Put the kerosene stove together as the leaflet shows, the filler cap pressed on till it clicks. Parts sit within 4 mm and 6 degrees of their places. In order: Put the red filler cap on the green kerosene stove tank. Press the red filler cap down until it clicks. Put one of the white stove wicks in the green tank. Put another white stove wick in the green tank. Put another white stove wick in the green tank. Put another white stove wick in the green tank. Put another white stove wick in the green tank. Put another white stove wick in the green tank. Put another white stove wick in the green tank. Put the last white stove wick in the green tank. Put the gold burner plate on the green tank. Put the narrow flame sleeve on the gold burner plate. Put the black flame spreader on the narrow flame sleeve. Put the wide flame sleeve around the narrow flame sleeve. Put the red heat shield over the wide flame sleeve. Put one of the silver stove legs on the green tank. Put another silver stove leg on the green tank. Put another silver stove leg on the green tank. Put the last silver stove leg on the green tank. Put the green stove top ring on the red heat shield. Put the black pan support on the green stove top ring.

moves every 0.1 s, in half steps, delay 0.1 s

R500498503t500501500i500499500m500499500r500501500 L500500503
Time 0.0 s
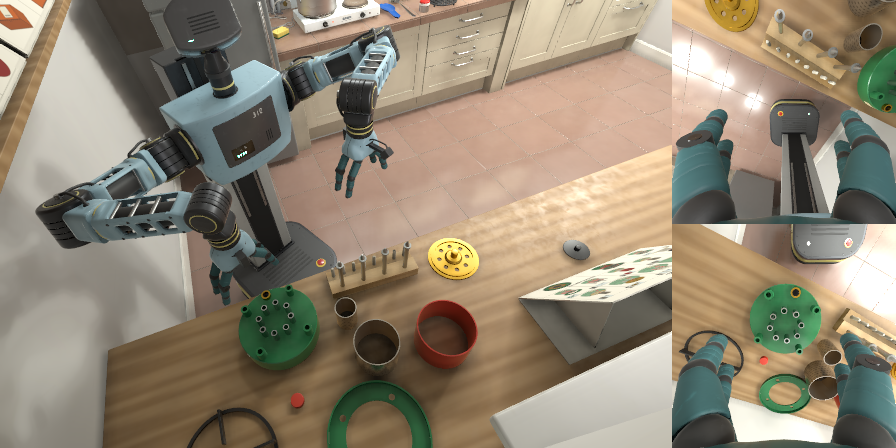C551 R435660348500600500571500570112t519434631i519566631m481566631r481434631e360617359 L502652411500600500429500430112t519566631i519434631m481434631r481566631e518609486

R491500495497496497500t500512500i500488500m500488500r500512500
R479504484495492494500
R468506470490486490500t500511499i500489499m500489499r500511499
R465508459487484487500t500511499i500490499m500490499r500510499
R477506449486480486500t500512500i500489500m500489500r500511500
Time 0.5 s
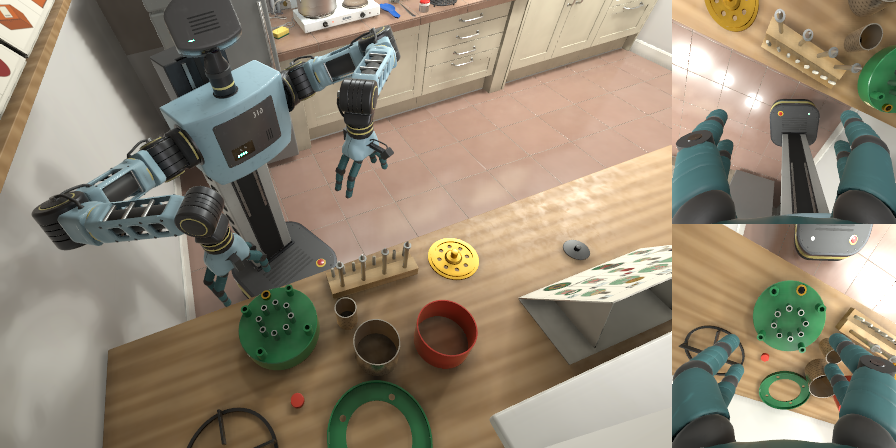C551 R432660344503600497568500573089t519448631i519553631m481553631r481447631e357619359 L502652412500600500429500430112t519566631i519434631m481434631r481566631e518609486

R499502439487480484500t500513500i500488500m500488500r500512500
R524498431487478484500t500513500i500488500m500488500r500512500
R544494431487480484500t500512500i500488500m500488500r500512500
R554496433487482484500t500505500i500488500m500488500r500512500
R556502439489484486500t500505500i500495500m500495500r500505500 L500498503
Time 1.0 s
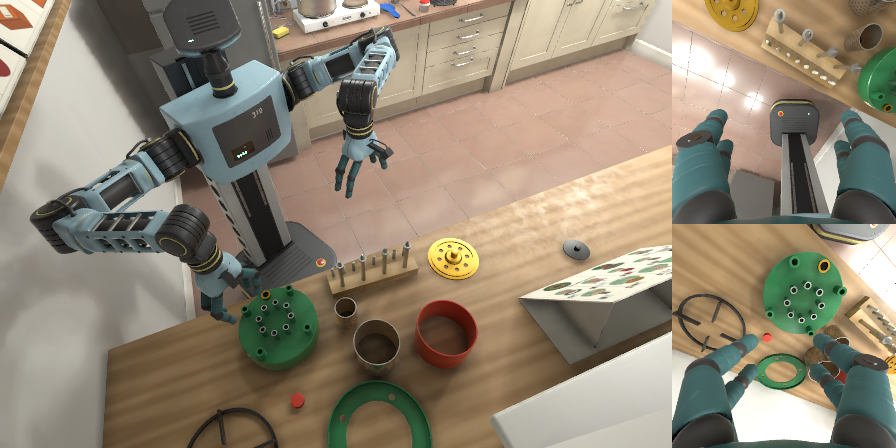C551 R435661331515599491557499582052t519468631i519536631m481536631r481464631e354621359 L502652411500600500429500430112t519566631i519434631m481434631r481566631e518609486

R556520442490486488500i500495500m500495500r500505500
R555542440490486488500t500504499i500495499m500495499r500505499
R553568439491488489500t500508498i500487497m500487497r500513497e542514489
R549590437493488488500t500503499i500496499m500496499r500504499e544520488
R546606440493490488500t500498501i500502501m500502501r500498501e544528488
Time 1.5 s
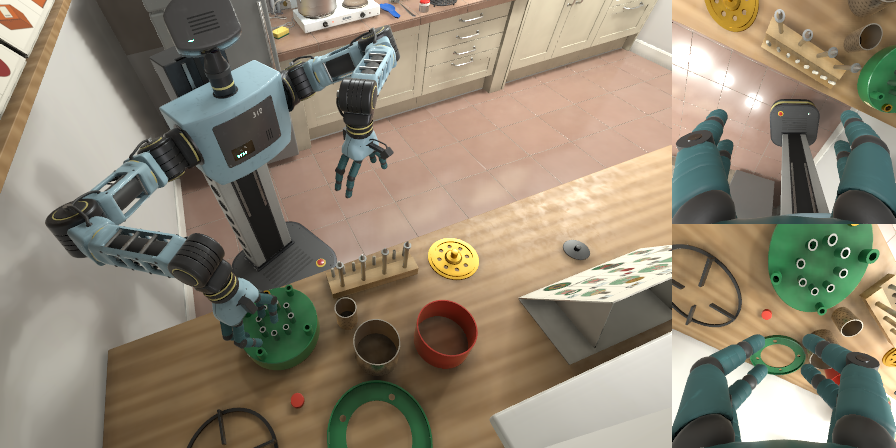C551 R446668319523596487549500587033t519475630i519524630m481524630r481476630e362622357 L502652411500600500429500430112t519566631i519434631m481434631r481566631e518609485

R540614442494490489500e544540488
R536620446492492491500t500497501i500504501m500504501r500496501e545544489
R533624448494492492500
R529626451494494492500
R525626451494494492500
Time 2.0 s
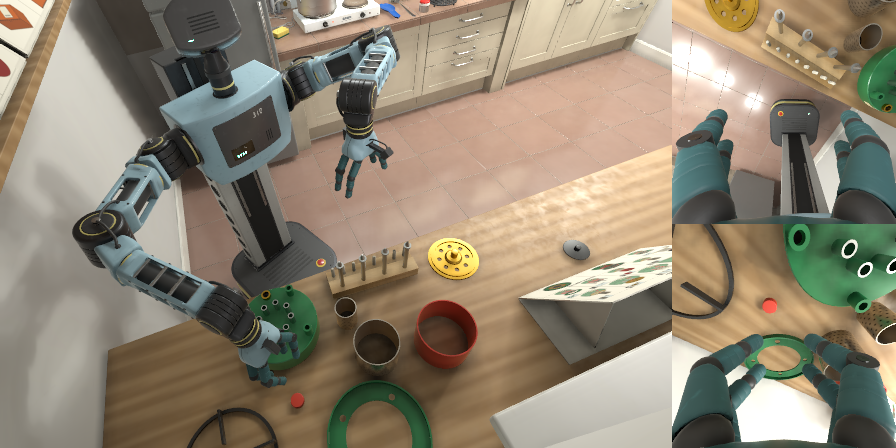C551 R453691307530595487543500590041t519471631i519529631m481529631r481471631e371629355 L502652411500600500429500430112t519566631i519434631m481434631r481566631e518608486

R522620457495496494500
R520610464497496493500
R516590472
R512570480497498497500
R507546487
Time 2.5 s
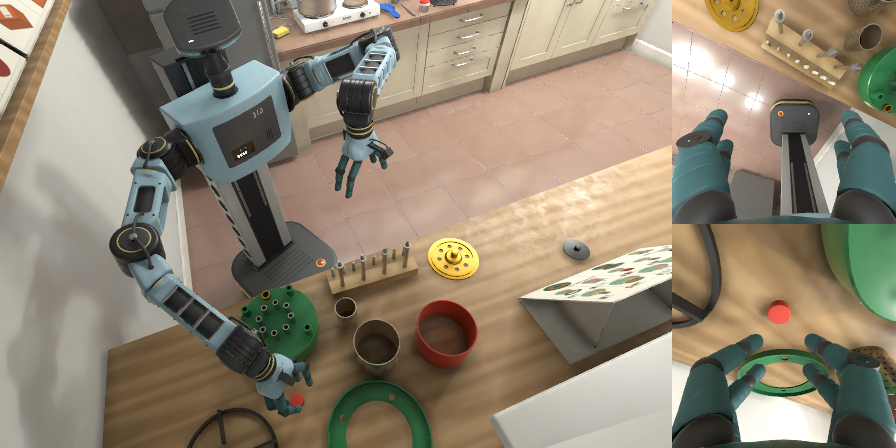C551 R458712299534593486539499592041t519471631i519529631m481529631r481471631e381641355 L502652411500600500429500430112t519566631i519434631m481434631r481566631e518609486

R506526495
R502510499
R500504503499500498500
hold
hold
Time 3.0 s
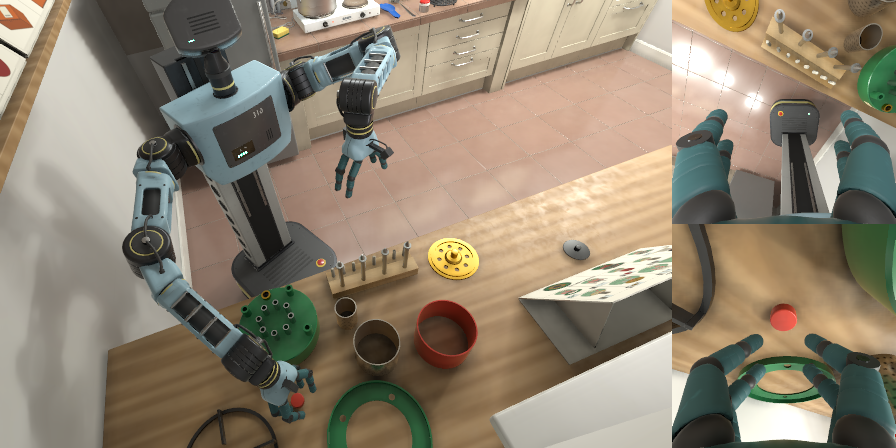C551 R458717297534593486539500592041t519471631i519529631m481529631r481471631e385644355 L502652411500600500429500430112t519566631i519434631m481434631r481566631e518609486

R500510503
R498522504499500498500
R498534504
R497540503
R498536501
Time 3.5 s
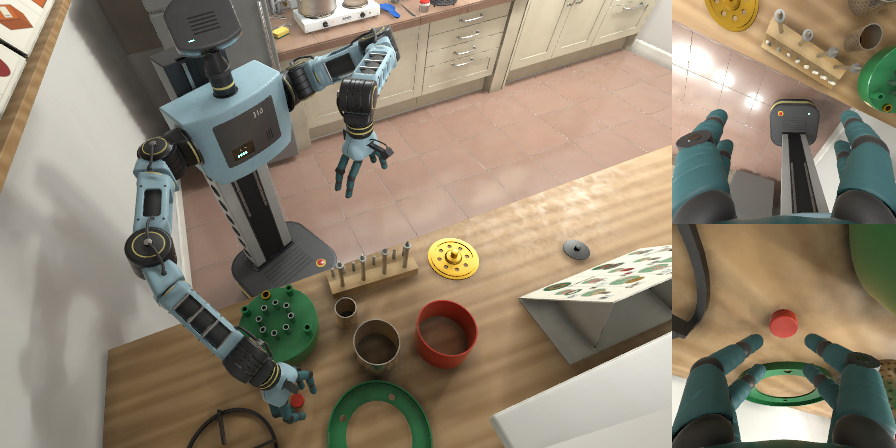C551 R458721297535592485539500592041t519471631i519529631m481529631r481471631e385646356 L502652411500600500429500430112t519566631i519434631m481434631r481566631e518609486

R500528503t500506500i500494500m500494500r500506500
R501518504t500512500i500488500m500488500r500512500
R500510503t500511500i500488500m500488500r500512500
Rt500505499i500491498m500492498r500508498
Rt500512494i500479491m500483492r500517492
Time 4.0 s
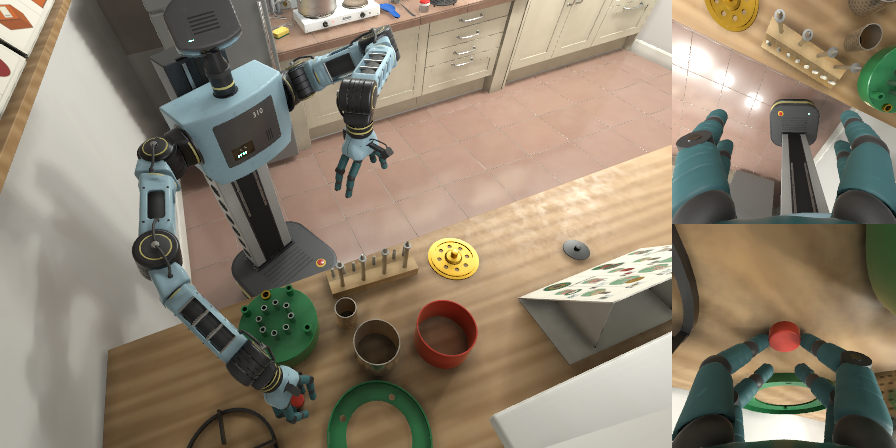C551 R458725297535592485539500592029t519478632i519523632m481518631r481482631e387649356 L502652412500600500429500430112t519566631i519434631m481434631r481566631e518608486

Rt500520491i500467484m500474486r500526486
Rt500521490i500467483m500477487r500523487
Rt500523491i500465483m500483491r500517491
Rt500523491i500465482
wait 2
R497484503
R497464503498496501500
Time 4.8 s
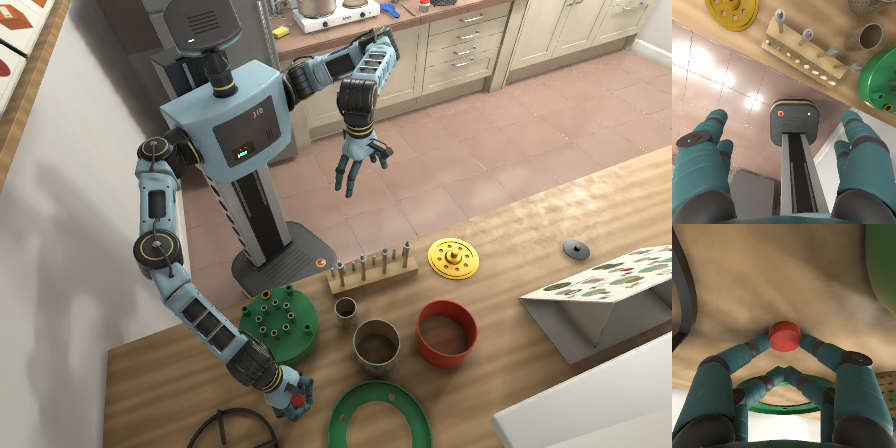C551 R458726297535592485539500592026t518480630i519522631m481505626r481495626e388649357 L502652412500600500429500430112t519566631i519434631m481434631r481566631e518609485

R495434507498484501500
R492412512500470500500
R488396517500456500500
R486390521500444500500
R484394528500438500500
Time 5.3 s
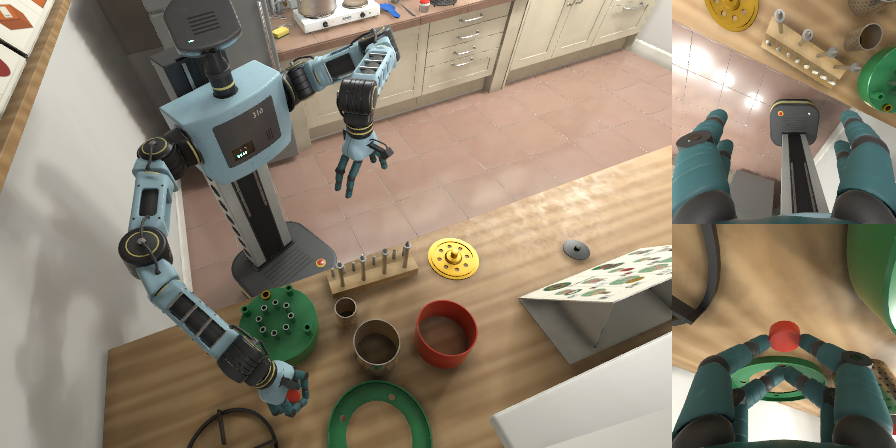C551 R457712298537592490524501597026t518480630i519522631m481505626r481495626e381642355 L502652412500600500429500430112t519566631i519434631m481434631r481566631e518609486

R482404538500436500500
R477416554500434500500
R472428571501432502500
R469436586501430502500
R467446599501428502500
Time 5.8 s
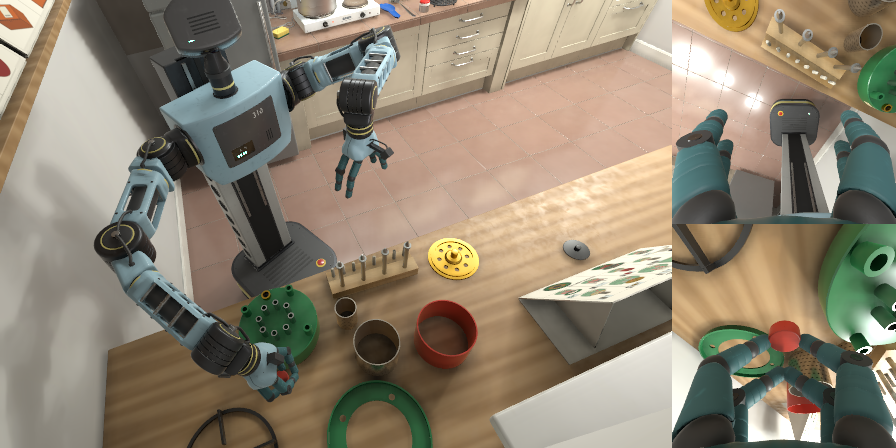C551 R454696306538593504486501599026t518480630i519522631m481505626r481495626e375637354 L502652411500600500429500430112t519566631i519434631m481434631r481566631e518609486

R463456610501428502500
R462464618503428500500e448486506
R458472626503430500500e445486508
R457480632503430500500
R457488632501428502500
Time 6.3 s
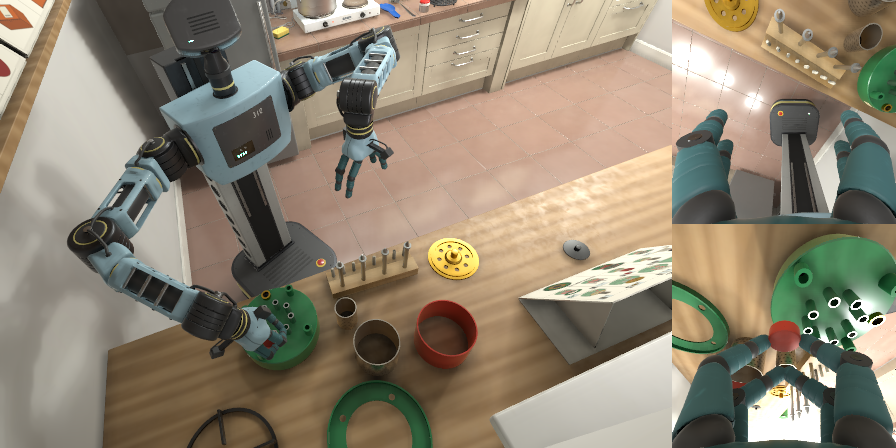C551 R447688327531593520442502581026t518480630i519522631m481505626r481495626e364634355 L502652411500600500429500430112t519566631i519434631m481434631r481566631e518609485

R458496626501428502500
R460506619503428503500
R461518611503430503500
R462532603501430502500
R462544593501430502500
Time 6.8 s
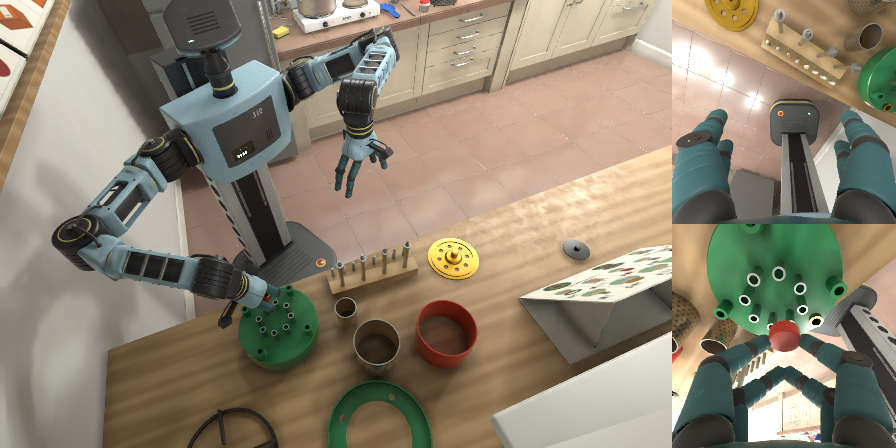C551 R438688353516593533409501542026t518480630i519522631m481505626r481495626e355635357 L502652411500600500429500430112t519566631i519434631m481434631r481566631e518609485

R465558577503432500500
R468566562503436500500
R476564543503448500500
R481556528501460502500
R490536516500476500500
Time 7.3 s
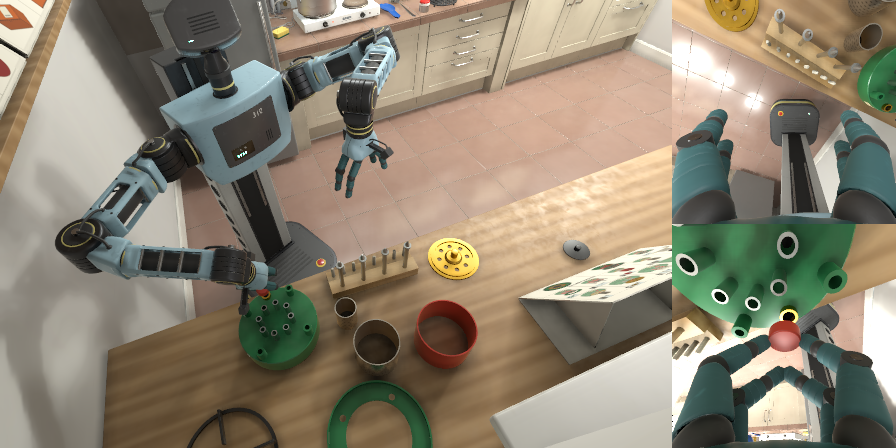C551 R432700366501593537400501500026t518480630i519522631m481505626r481495626e356638357 L502652411500600500429500430112t519566631i519434631m481434631r481566631e518609485

hold
R497506505
hold
hold
hold
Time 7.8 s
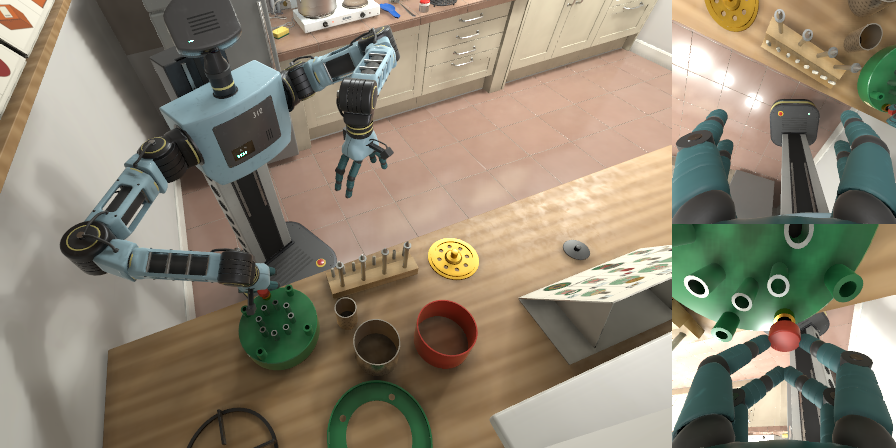C551 R430703367498593537400501493026t518480630i519522631m481505626r481495626e357639357 L502652411500600500429500430112t519566631i519434631m481434631r481566631e518609485

hold
Rt500522491i499464481
R500498503
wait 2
R501504502507500502500
R502510499513500503500
R502518499513500503500
R500520500508500501500
R498518501
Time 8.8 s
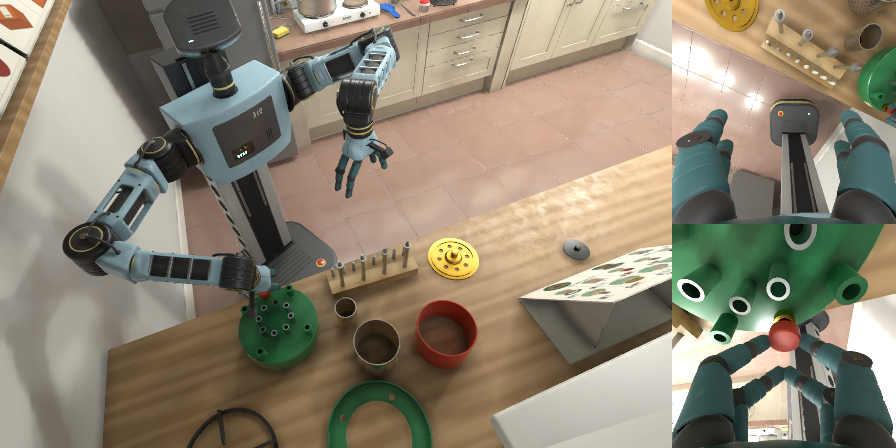C551 R431705367497590542400500493026t518480630i519522631m481505626r481495626e358640356 L502652411500600500429500430112t519566631i519434631m481434631r481566631e518609485

R500514503
R500512503
R500510503
R498508501
hold
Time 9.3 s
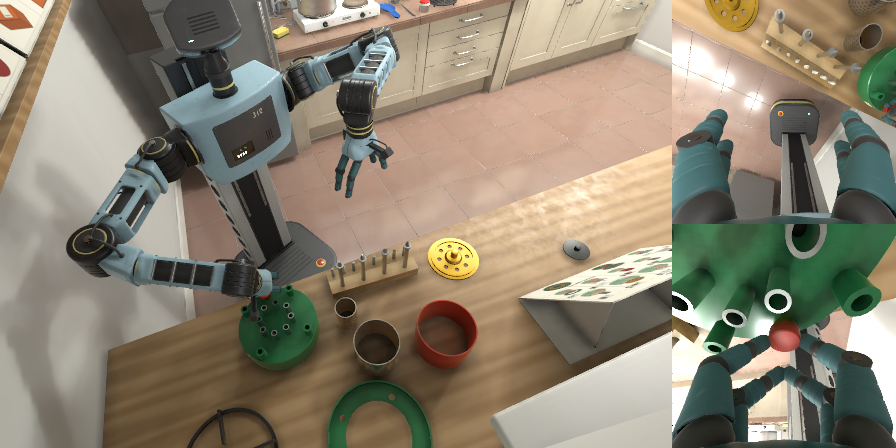C551 R431708367497590543400500493026t518480630i519522631m481505626r481495626e359641356 L502652411500600500429500430112t519566631i519434631m481434631r481566631e518609485

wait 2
R500498503
hold
R500500503
R500504503
R500506503
hold
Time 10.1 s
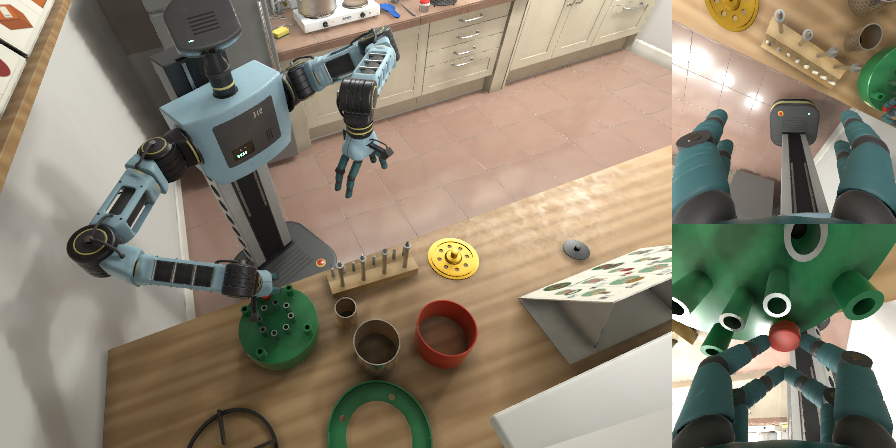C551 R431709367497590543400500493026t518480630i519522631m481505626r481495626e359642356 L502652411500600500429500430112t519566631i519434631m481434631r481566631e518609485

hold
hold
hold
Rt500511497i499480493m500491496r500509496
R500496503t500499500i500501500m500500501r500500501
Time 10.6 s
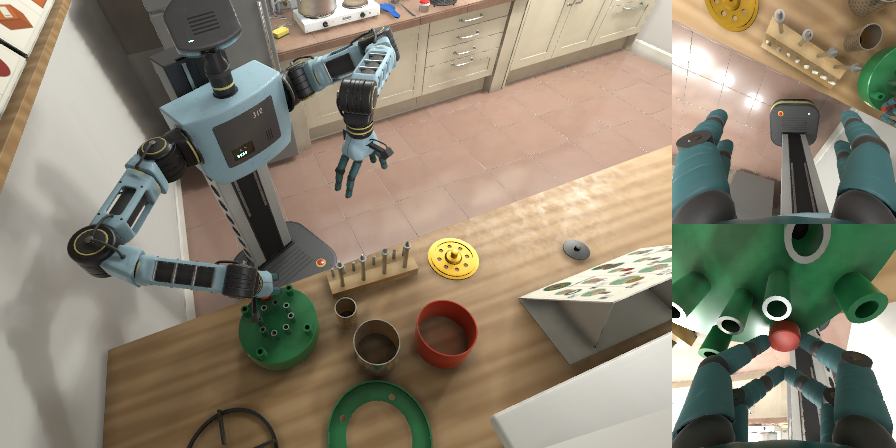C551 R431709367497590543400500493026t518480630i519522631m481505626r481495626e359642356 L502652411500600500429500430112t519566631i519434631m481434631r481566631e518609485

R498494501t500498500i500502500m500502500r500498500
R498492501t500497500i500504500m500504500r500496500
R498490501t500494500i500506500m500512502r500488502
R498486501t500498501i500501500m500506505r500494505e502488499
R498482501t500509499i500486497m500494500r500506500
